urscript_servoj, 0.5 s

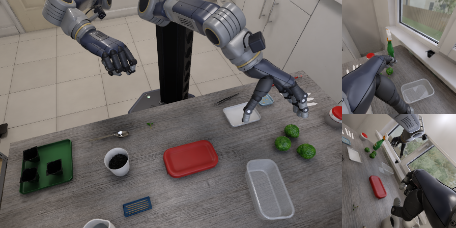R joints -15 15 -9 90 55 -70 -74, 419 109 231, 20 42 -89, -5 91 41, 13, tips 18 27 107, 18 66 108, 6 44 74, -10 40 66, -21 39 60. L joints -42 33 91 106 -58 -57 81, 385 509 246, 49 33 -81, 53 -85 -3, 96, tips 15 20 119, 21 -114 120, 4 -114 121, -13 -115 117, -28 -112 97. Torso joints 701. Camera 756 433 649, -53 -28 -80, -46 89 -1
servoj([-0.2584, 0.2543, -0.1596, 1.5771, 0.9633, -1.2130, -1.2866]) # right
rq_move(222) # right
set_thumb([0.018, 0.027, 0.107]) # right
set_index([0.018, 0.066, 0.108]) # right
set_middle([0.006, 0.044, 0.074]) # right
set_ring([-0.010, 0.040, 0.066]) # right
set_little([-0.021, 0.039, 0.060]) # right
servoj([-0.7292, 0.5699, 1.5910, 1.8517, -1.0130, -1.0024, 1.4095]) # left
rq_move(0) # left
set_thumb([0.015, 0.020, 0.119]) # left
set_index([0.021, -0.114, 0.120]) # left
set_middle([0.004, -0.114, 0.121]) # left
set_ring([-0.013, -0.115, 0.117]) # left
set_little([-0.028, -0.112, 0.097]) # left
set_torso([0.701])

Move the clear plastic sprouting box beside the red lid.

servoj([-0.3077, 0.3248, -0.2654, 1.4986, 0.9229, -1.2721, -1.6289]) # right
rq_move(221) # right
set_thumb([0.017, 0.027, 0.106]) # right
servoj([-0.5375, 0.5693, 1.4738, 1.6527, -1.0832, -0.8285, 1.5330]) # left
set_little([-0.028, -0.112, 0.096]) # left
